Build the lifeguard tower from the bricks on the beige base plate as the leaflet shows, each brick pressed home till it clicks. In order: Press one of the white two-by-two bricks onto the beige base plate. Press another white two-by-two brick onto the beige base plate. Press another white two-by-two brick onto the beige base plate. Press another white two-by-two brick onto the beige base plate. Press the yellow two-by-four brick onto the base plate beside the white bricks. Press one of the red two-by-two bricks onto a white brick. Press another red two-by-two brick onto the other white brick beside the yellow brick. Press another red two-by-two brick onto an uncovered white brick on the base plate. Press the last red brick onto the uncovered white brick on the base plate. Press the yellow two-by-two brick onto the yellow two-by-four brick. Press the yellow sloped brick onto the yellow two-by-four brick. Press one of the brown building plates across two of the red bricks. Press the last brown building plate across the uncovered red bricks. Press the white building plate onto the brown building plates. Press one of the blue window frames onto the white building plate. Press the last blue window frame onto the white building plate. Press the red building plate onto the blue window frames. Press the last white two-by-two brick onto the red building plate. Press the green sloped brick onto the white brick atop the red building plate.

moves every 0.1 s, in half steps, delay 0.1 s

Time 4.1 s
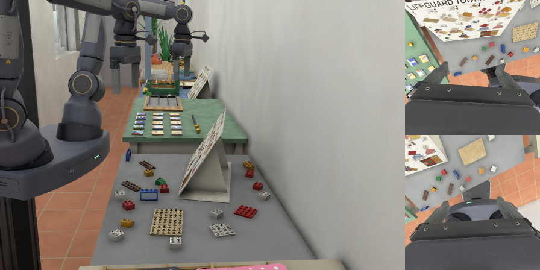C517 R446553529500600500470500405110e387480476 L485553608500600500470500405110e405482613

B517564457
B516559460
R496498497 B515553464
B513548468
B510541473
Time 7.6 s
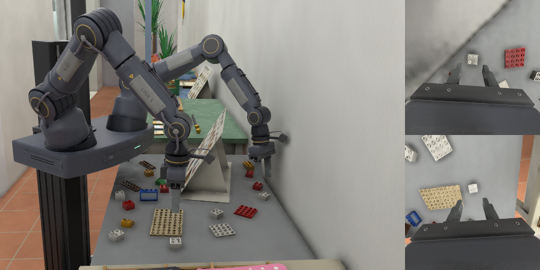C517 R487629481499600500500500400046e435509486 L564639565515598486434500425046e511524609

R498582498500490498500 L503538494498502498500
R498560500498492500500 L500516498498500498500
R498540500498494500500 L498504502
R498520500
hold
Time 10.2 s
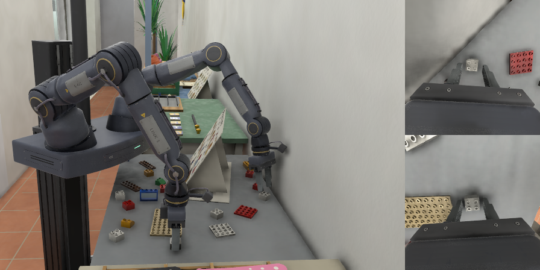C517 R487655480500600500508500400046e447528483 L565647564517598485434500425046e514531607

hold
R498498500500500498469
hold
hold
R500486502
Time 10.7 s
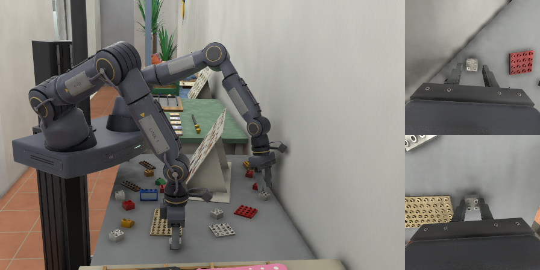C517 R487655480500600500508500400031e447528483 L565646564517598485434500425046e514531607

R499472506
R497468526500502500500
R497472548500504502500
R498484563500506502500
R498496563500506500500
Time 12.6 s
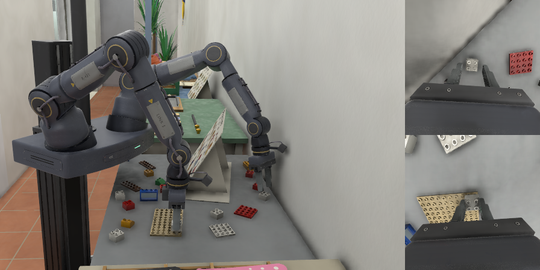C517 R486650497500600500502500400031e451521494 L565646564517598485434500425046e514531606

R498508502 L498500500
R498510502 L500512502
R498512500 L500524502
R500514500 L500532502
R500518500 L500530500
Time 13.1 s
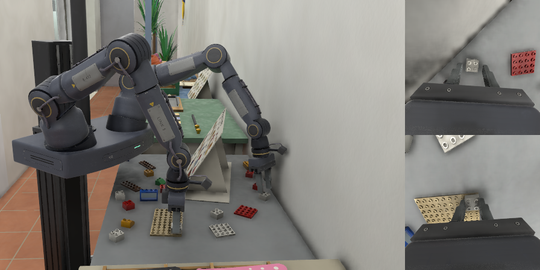C517 R486652497500600500501500400031e452523495 L565649564517598485434500425046e514533606

R500522500 L500522500
L500512500
R498516500
R498510500 L498502498
hold
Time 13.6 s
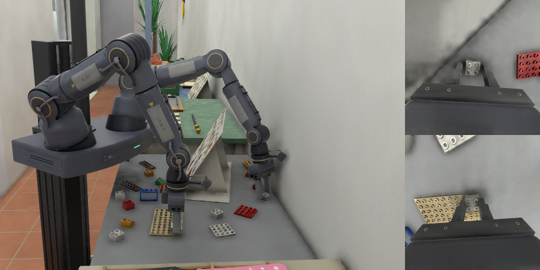C517 R486652497500600500502500400031e452523494 L565654564517598485434500425046e516538605

hold
hold
hold
R500500500
R500490500
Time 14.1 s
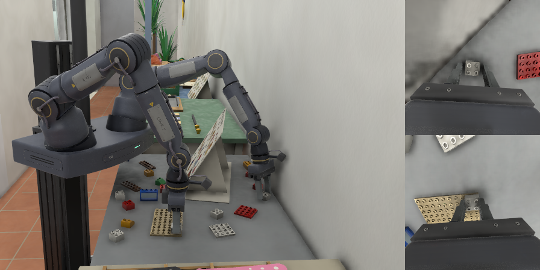C517 R486652497500600500502500400031e452523495 L565655564517598485434500425046e516538605

R500488500500500502500
L498496502
hold
R498502500
R498504500
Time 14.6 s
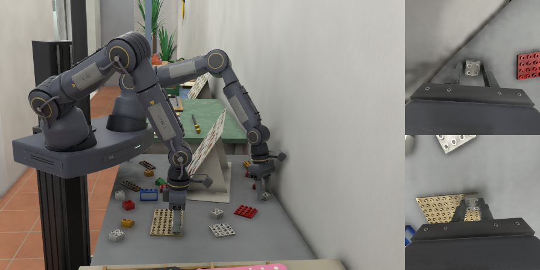C517 R487651497499600500501500400031e452522495 L565655564517598485434500425046e515537605

R498506500
R498510500
R498512500
R498512500
R498516500
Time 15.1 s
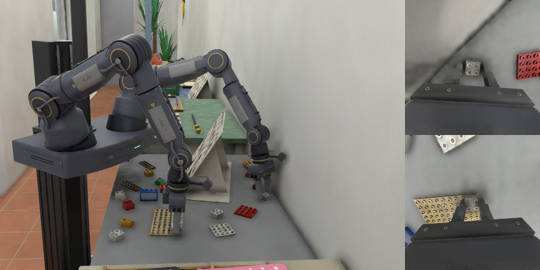C517 R487653497499600499502500400031e452523495 L565655564517598485434500425046e515537605

R498514500
R498514500
R498508500
R498502500
hold
hold
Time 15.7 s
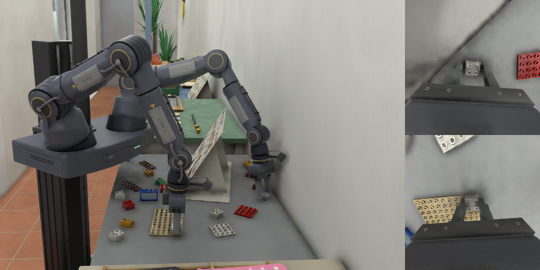C517 R487653497499600500501500400031e453524495 L565655564517598485434500425046e516538605

hold
hold
R498502502500500500516 L498498500500500500460
L498498500500500500460
L498498500500500498460
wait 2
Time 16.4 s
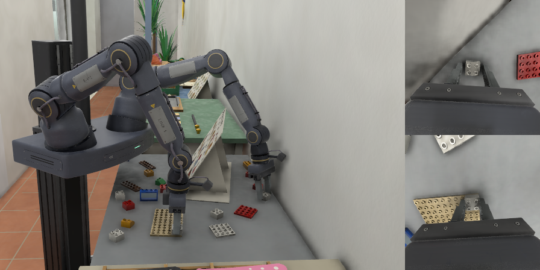C517 R487653497499600500501500400039e453524495 L565655564517597485434501425039e515537605

L498498502500500500468
R498494500 L498496502
R498482500 L498482500500498500500
R496468499 L497464495498494500500
R485458495500508500500 L498448479498486500500
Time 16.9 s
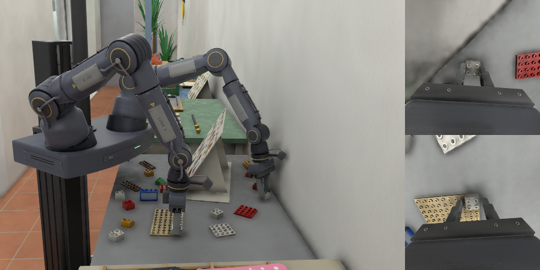C517 R487651497499600500501500400047e452523495 L565652564517597486435500424030e515536605

R470454486500516500500 L499444461500478500500
R452460474500524498500 L501456433502472500500
R437468468502530498500 L494476413502470500500
R430474462502534500500 L471492409500468500500
R430478464500534500500 L448496421500468500500e466496422
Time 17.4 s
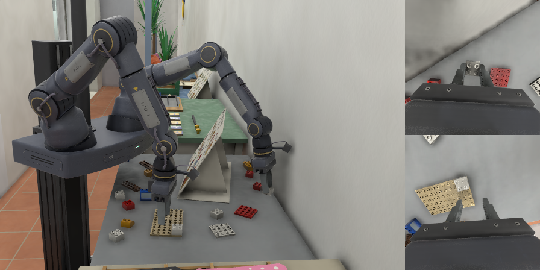C517 R476641491500600500482500402047e443512493 L564642548520598490454500411030e510530593

R428478464498534500500 L429498433500466500500e455486424
R428478464500532500500 L417498445500466500500e447480425
R430482464500532500500 L411498454500468498500e442478430
R430484464500532500500 L406500460500468500500e436480433
R437488470500528500500 L407500466500470500500e432482438
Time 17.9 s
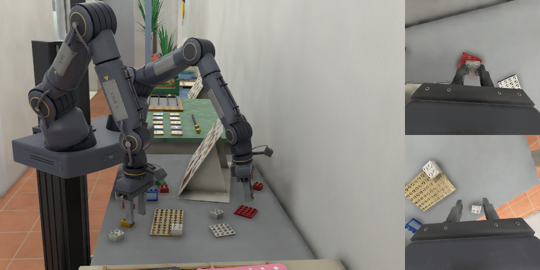C517 R457636481500600500452500412047e431504488 L544642532523597496483500402030e497525572

R444492473500526500500 L402500467500470500500
R461500480500520500500 L406498470500480500500
R474506487500514500500 L402500469500490500500
R487504495 L402500471500496500500
R494500501 L404500471
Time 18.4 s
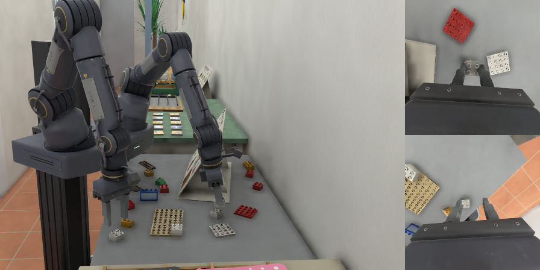C517 R445636475500600501437501423047e423502484 L518642523523597501501500400030e477521558

L402502471500500502500
L406504472
L413506473
L425508477
L448510486
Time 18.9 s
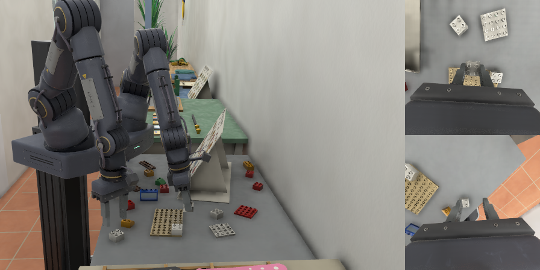C517 R445636475500600501437501423047e423502484 L493644515523597501502500400030e459519549

L469510492
L484508497
L490504500
hold
L498498502
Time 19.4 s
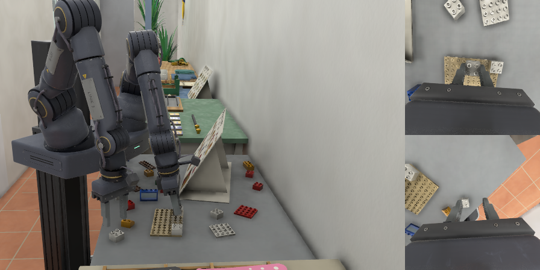C517 R445636475500600501437501423047e423502484 L486646513522597501502500400030e453521547

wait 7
R501500504 L501500504
hold
hold
hold
hold
hold
R500498502
hold
hold
L498508502498498500500
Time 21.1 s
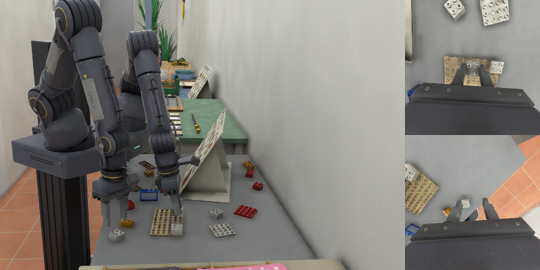C517 R445636475500600501437501423047e424502484 L487646513522597501502500400030e453521547

L498518502
L500522502
L500522502
L500516502
L500510502
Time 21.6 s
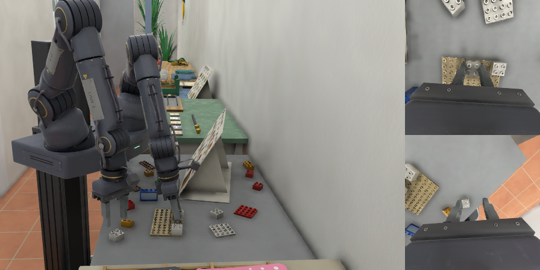C517 R445636475500600501437501423047e424502484 L487651513522597500503500400030e453524545

L500508502
L500510502
L500512502
L500516502
L500516502
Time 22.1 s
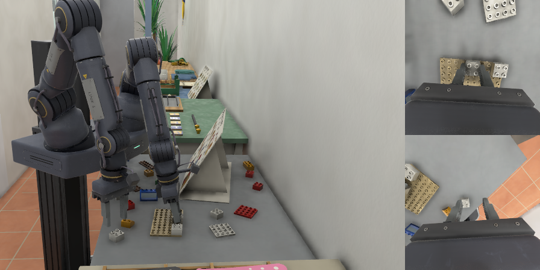C517 R445636476500600500437501422047e424502484 L487653513523597500503500400030e453526544

hold
L500510502
L500504502
L500502502
hold
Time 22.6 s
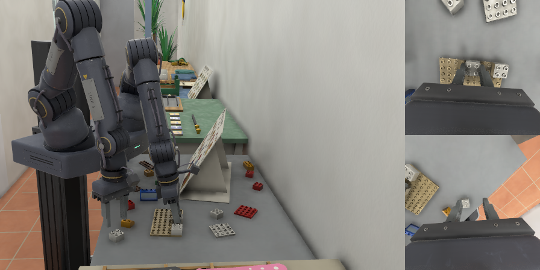C517 R445636475500600501437501423047e424502484 L487653513523597501503500400030e453527543

hold
L497502504500500500516
hold
hold
hold
L500502502
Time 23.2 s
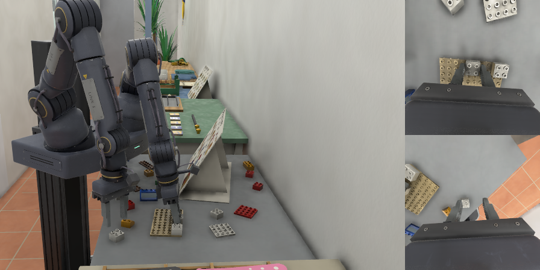C517 R445636475500600501437501423047e424502484 L486653513523597501503500400041e453527543

hold
R498500508 L500488502
R496504520 L500472502
R493510535 L513460507
R491516547 L536458515500498502500
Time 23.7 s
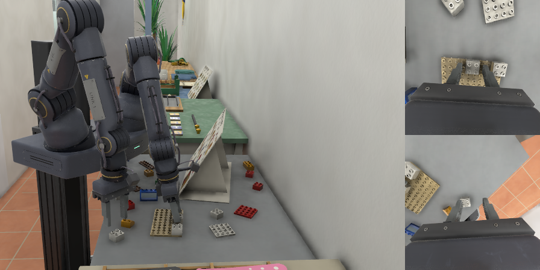C517 R445637478500600500437501423047e425502485 L487650513523597501503500400046e453525544

R491526549 L565464525500496502532
R492536541 L586472531500494502500
R495538527 L596480533500494502500
R495532515 L599482535500494502500
R498520508 L596484541500494502500
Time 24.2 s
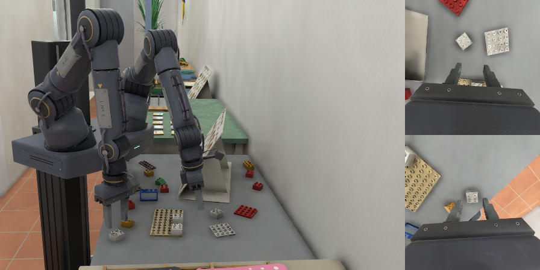C517 R443645487500600500437500423047e436507489 L507642520521598502507500400057e467519552

R499508504 L595486545500494502500
L594492551500494502500e575510547
L589496556500494502500
L586498561500492502500
L583502565500492502500
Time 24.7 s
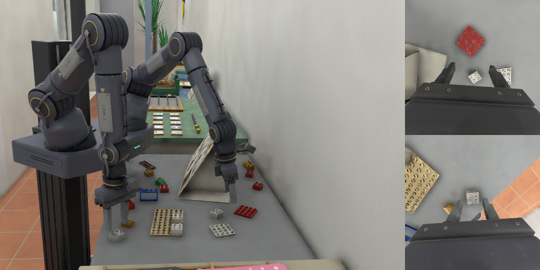C517 R443647488500600500437501423047e438510489 L533640533518598502513500401078e486520564

L578506572500494502500
L570506579500494500500
L561506585500494500500
L549506593498494502500
L538506597498494502500
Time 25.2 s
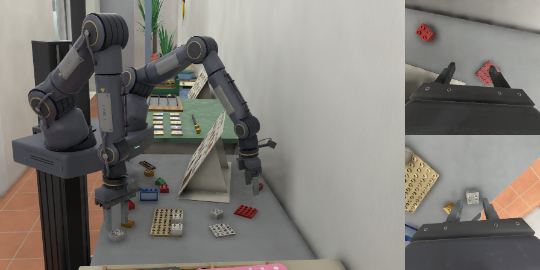C517 R443647488500600500437501423047e438510489 L552642553516599503519500402078e499524578

L531504602500494502500
L521504602500496502500
L515504605500496502500
L508504605
L506504607500500502500
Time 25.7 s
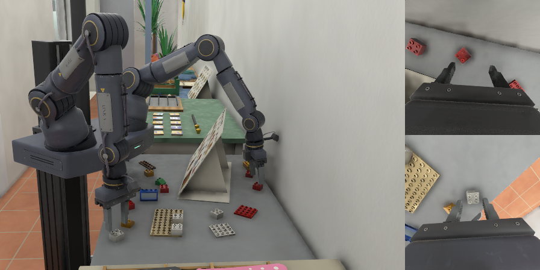C517 R443647488500600500437501423047e438510489 L559644581514599503523500403078e507522596

L502504606500500502500
L498504606
L498504606500500502500
L498504607
L495504609500500502500
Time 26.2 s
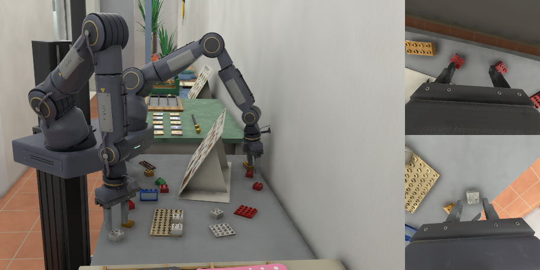C517 R443647488500600500437501423047e438510489 L560645610512599502523499403078e510521615

L496504605500500502500
L497504601
L498504587500500502500
L496504573
L498502553500500502500
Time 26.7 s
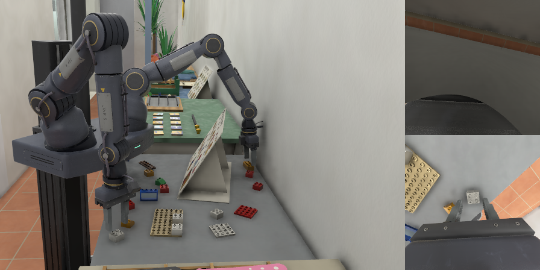C517 R443647488500600500437500423047e438510489 L559647636510599502523499403078e509523634

L498500530
L498500512
hold
hold
hold
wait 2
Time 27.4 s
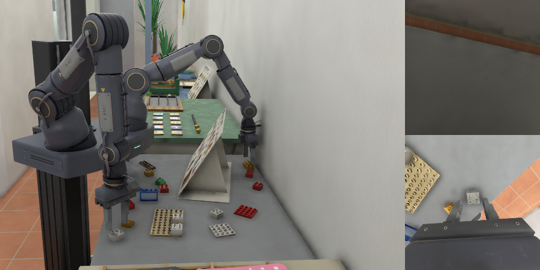C517 R443647488500600500437500423047e438510489 L559647642509600502523500403078e508525640

R496500497 L497496495
R497500495
hold
hold
hold
R498512500
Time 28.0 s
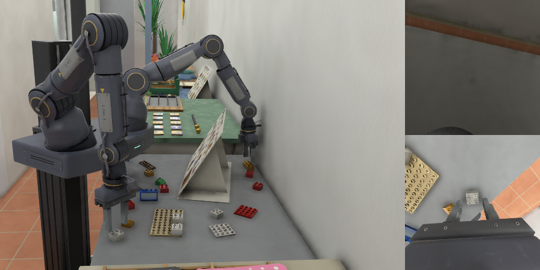C517 R443647488500600500437500423047e438510489 L559647641509600502523500403078e508524639

R498526500
R498532500
R498528500
R498520500
R498512500
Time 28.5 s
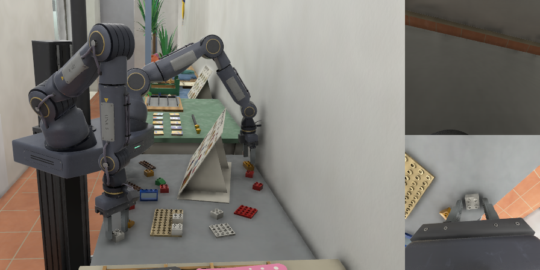C517 R443654488500600500437500423047e442516487 L559647641509600502523500403078e508524639

hold
R498502500
R498500500500500500460
R498500500500500500460
R498498500498500500460
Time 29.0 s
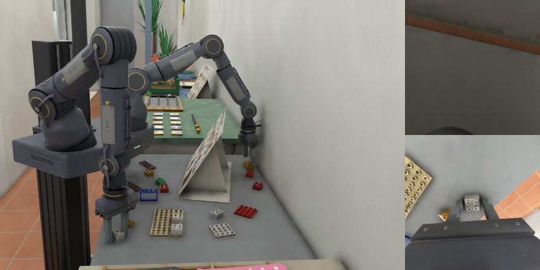C517 R443655488500600500437500423047e444518487 L559647641509600502523500403078e508524639

hold
R498500500500500500460
R498500500502500500469
R498498500
R498484500500498500500
